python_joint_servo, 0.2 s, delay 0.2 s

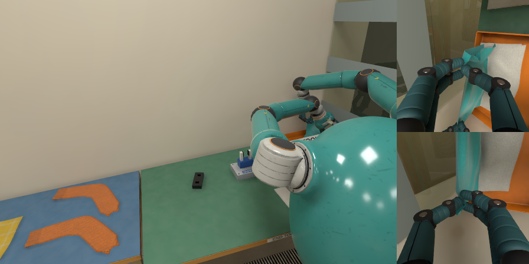R joints 106 47 -100 57 93 -86 -59, 622 -314 937, 0 -36 -93, 1 93 -36, 0, tips 0 -7 142, 12 3 145, -12 6 144. L joints 104 4 -77 59 -77 48 159, 439 -314 940, -4 -63 -77, -1 77 -63, 0, tips 0 5 142, 12 -6 146, -12 -5 145. Torso joints 462. Base. Camera -394 511 1535, 87 -17 -46, -24 -97 -10
right.servo_j([1.845, 0.820, -1.744, 0.991, 1.624, -1.502, -1.026])
right.gripper.move(0.000)
right.move_thumb(0.000, -0.007, 0.142)
right.move_index(0.012, 0.003, 0.145)
right.move_middle(-0.012, 0.006, 0.144)
left.servo_j([1.807, 0.071, -1.351, 1.032, -1.343, 0.830, 2.780])
left.gripper.move(0.000)
left.move_thumb(0.000, 0.005, 0.142)
left.move_index(0.012, -0.006, 0.146)
left.move_middle(-0.012, -0.005, 0.145)
torso.move(0.462)
base.move(0.000, 0.000, 0.000)

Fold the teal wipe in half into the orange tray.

right.servo_j([1.830, 0.786, -1.732, 0.988, 1.690, -1.444, -0.998])
right.move_thumb(0.000, 0.009, 0.133)
right.move_index(0.012, -0.013, 0.136)
right.move_middle(-0.012, -0.008, 0.137)
left.servo_j([1.810, 0.148, -1.415, 1.144, -1.377, 0.853, 2.849])
left.move_thumb(0.000, -0.012, 0.132)
left.move_index(0.012, 0.011, 0.137)
left.move_middle(-0.012, 0.010, 0.137)
torso.move(0.461)
